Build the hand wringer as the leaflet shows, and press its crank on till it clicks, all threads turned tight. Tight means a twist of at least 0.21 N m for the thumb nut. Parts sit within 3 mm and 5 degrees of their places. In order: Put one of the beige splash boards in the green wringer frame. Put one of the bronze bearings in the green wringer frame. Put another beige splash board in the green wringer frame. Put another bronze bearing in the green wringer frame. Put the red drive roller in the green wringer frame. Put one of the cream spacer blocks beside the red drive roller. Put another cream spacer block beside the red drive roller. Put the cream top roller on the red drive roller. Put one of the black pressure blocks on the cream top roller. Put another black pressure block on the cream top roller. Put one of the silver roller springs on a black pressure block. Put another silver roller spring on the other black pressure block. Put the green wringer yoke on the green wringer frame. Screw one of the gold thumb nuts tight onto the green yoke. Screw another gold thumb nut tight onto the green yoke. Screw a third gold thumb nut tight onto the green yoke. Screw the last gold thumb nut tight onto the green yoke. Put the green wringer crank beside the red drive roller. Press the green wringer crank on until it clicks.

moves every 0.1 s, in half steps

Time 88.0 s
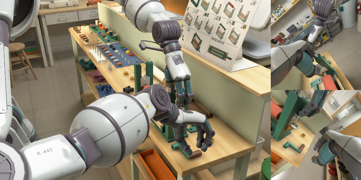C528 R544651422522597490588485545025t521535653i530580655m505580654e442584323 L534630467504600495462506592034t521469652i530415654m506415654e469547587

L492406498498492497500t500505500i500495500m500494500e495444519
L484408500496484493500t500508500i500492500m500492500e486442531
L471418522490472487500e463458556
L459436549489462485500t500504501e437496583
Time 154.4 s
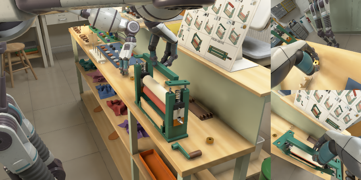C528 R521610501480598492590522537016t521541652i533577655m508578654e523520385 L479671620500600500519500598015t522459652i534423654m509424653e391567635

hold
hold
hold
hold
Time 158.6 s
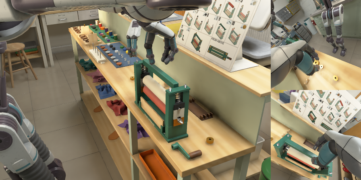C528 R520603496494600498592507539034t521531653i533585655m509586654e519518375 L494628586500600501518499598015t522459652i534423654m509424653e398554637

R500402417t500500501 L543420396498498501500e561484485
R499402415 L546434392e568488478
R499402415 L548446388e576492472
R497402416 L549460383e582496466
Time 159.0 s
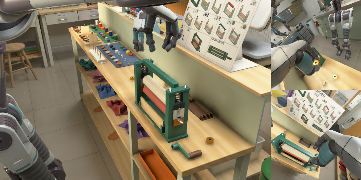C528 R520583478494600498592506539035t521531654i533585655m509586654e505512354 L503614564499600500517500599015t522459652i534423654m509424653e412551633

R497406416 L549472378500498500500e586500461
R497410420 L550482376e589504455
R500418428 L550486376e589504450
R500436444 L551488377e589504443
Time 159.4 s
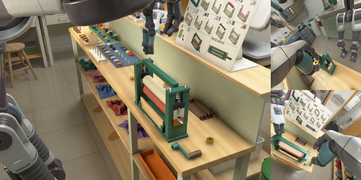C528 R519565462494600498592506539034t521531654i533585655m509585654e490512337 L514610539499600501516499599015t522459652i534423654m509424653e431551624

R501456462 L551488377e588502437
R501478481 L553490376497498499500e587500431
R501492495 L551494377e585500427
L551496377e583502421
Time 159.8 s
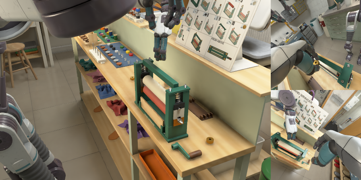C528 R519559457494600498592507539034t521531654i533585655m509585654e486513333 L525608513498600500516500599015t522459652i534423654m509424653e449551610

L550498376e579502414
L549498374e578502408
L547502375499500498500e573502404
L544508381500502500500e566506403
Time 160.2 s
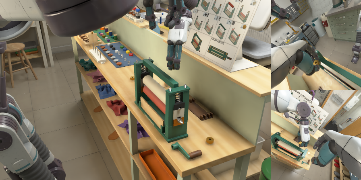C528 R519559457493600497592507539034t521531654i533585655m509585654e486513333 L535608488498600500516500599015t522459652i534423654m509424653e466552591

L542510394e555506408
L531520426e535510433
L518530459e515516463
L507524489e504514486
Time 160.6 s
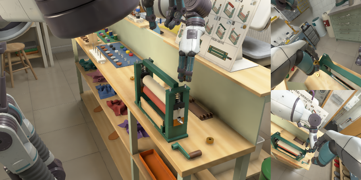C528 R519559457493600498592507539034t521531654i533585655m509585654e486513333 L542611471497600501517500599015t522459652i534423654m509424653e474553576

Le499506498
hold
hold
hold
